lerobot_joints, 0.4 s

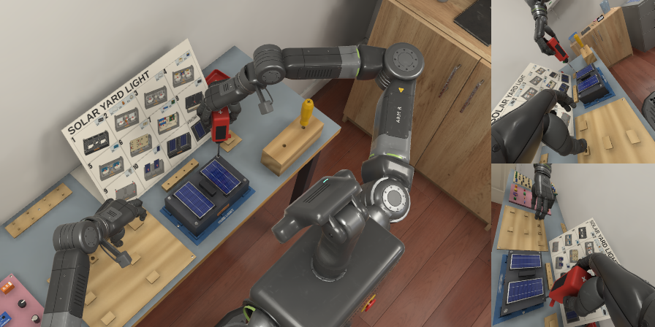R joints 115 59 -104 110 104 -52 -1, 463 -183 1065, 1 3 -100, 64 77 3, 35, tips 13 20 124, 22 70 125, 5 70 125, -10 44 56, -22 42 50. L joints 85 59 -84 108 113 -53 -38, 433 150 986, 3 -14 -99, -20 97 -14, 64, tips 15 -8 124, 24 -86 125, 6 -86 125, -10 -40 66, -22 -39 60. Torso joints 300. Base. Camera -116 462 2347, 30 -41 -86, -73 -68 6
{"right_j1.pos": 114.9, "right_j2.pos": 59.4, "right_j3.pos": -104.4, "right_j4.pos": 109.8, "right_j5.pos": 104.0, "right_j6.pos": -52.4, "right_j7.pos": -1.4, "right_grip.pos": 37, "right_thumb_x.pos": 12.7, "right_thumb_y.pos": 20.0, "right_thumb_z.pos": 124.3, "right_index_x.pos": 22.1, "right_index_y.pos": 69.9, "right_index_z.pos": 125.4, "right_middle_x.pos": 4.6, "right_middle_y.pos": 70.4, "right_middle_z.pos": 125.3, "right_ring_x.pos": -9.9, "right_ring_y.pos": 43.6, "right_ring_z.pos": 56.0, "right_little_x.pos": -21.8, "right_little_y.pos": 41.6, "right_little_z.pos": 50.4, "left_j1.pos": 85.3, "left_j2.pos": 59.1, "left_j3.pos": -84.1, "left_j4.pos": 107.9, "left_j5.pos": 112.6, "left_j6.pos": -53.0, "left_j7.pos": -38.3, "left_grip.pos": 66, "left_thumb_x.pos": 14.6, "left_thumb_y.pos": -7.6, "left_thumb_z.pos": 124.5, "left_index_x.pos": 23.7, "left_index_y.pos": -86.1, "left_index_z.pos": 125.3, "left_middle_x.pos": 6.3, "left_middle_y.pos": -86.4, "left_middle_z.pos": 124.9, "left_ring_x.pos": -10.1, "left_ring_y.pos": -40.1, "left_ring_z.pos": 66.1, "left_little_x.pos": -21.7, "left_little_y.pos": -38.8, "left_little_z.pos": 59.7, "t1.pos": 300.0, "forward.pos": 0.0, "left.pos": 0.0, "turn_left.pos": 0.0}

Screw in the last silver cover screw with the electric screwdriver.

{"right_j1.pos": 114.2, "right_j2.pos": 59.3, "right_j3.pos": -104.7, "right_j4.pos": 109.9, "right_j5.pos": 103.4, "right_j6.pos": -51.7, "right_j7.pos": -1.3, "right_grip.pos": 21, "right_thumb_x.pos": 19.2, "right_thumb_y.pos": 68.0, "right_thumb_z.pos": 103.3, "right_index_x.pos": 20.3, "right_index_y.pos": 43.9, "right_index_z.pos": 116.3, "right_middle_x.pos": 5.3, "right_middle_y.pos": 47.4, "right_middle_z.pos": 115.5, "right_ring_x.pos": -10.0, "right_ring_y.pos": 43.5, "right_ring_z.pos": 55.9, "right_little_x.pos": -21.1, "right_little_y.pos": 40.8, "right_little_z.pos": 51.2, "left_j1.pos": 85.3, "left_j2.pos": 59.1, "left_j3.pos": -84.1, "left_j4.pos": 107.8, "left_j5.pos": 112.6, "left_j6.pos": -53.1, "left_j7.pos": -38.3, "left_grip.pos": 66, "left_thumb_x.pos": 14.7, "left_thumb_y.pos": -7.6, "left_thumb_z.pos": 124.5, "left_index_x.pos": 23.6, "left_index_y.pos": -86.4, "left_index_z.pos": 125.3, "left_middle_x.pos": 6.3, "left_middle_y.pos": -86.6, "left_middle_z.pos": 124.9, "left_ring_x.pos": -10.1, "left_ring_y.pos": -40.1, "left_ring_z.pos": 66.1, "left_little_x.pos": -21.4, "left_little_y.pos": -38.7, "left_little_z.pos": 59.8, "t1.pos": 299.8, "forward.pos": 0.1, "left.pos": 0.0, "turn_left.pos": 0.0}
